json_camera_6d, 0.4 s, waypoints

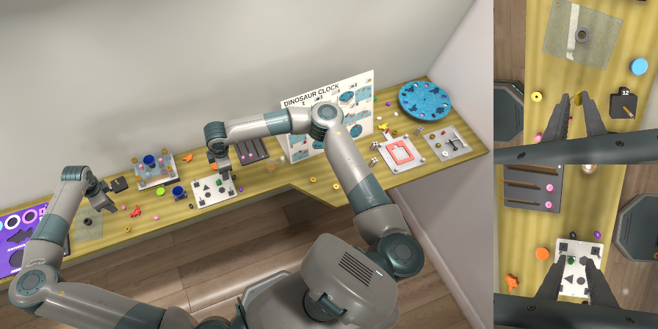R -87 29 1204, 3 46 89, 32 84 -44, 37. L -509 158 1192, 3 46 89, -58 -71 39, 22. Base. Camera 2041, -3 -47 -88
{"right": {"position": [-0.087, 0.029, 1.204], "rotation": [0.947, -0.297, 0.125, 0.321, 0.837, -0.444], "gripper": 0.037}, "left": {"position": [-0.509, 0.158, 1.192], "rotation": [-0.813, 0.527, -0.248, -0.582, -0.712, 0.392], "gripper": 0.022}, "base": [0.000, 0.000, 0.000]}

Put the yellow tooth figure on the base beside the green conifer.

{"right": {"position": [0.078, -0.003, 1.202], "rotation": [0.975, -0.209, 0.076, 0.221, 0.859, -0.462], "gripper": 0.037}, "left": {"position": [-0.355, 0.110, 1.166], "rotation": [-0.576, 0.731, -0.366, -0.817, -0.497, 0.293], "gripper": 0.000}, "base": [0.000, 0.000, 0.000]}
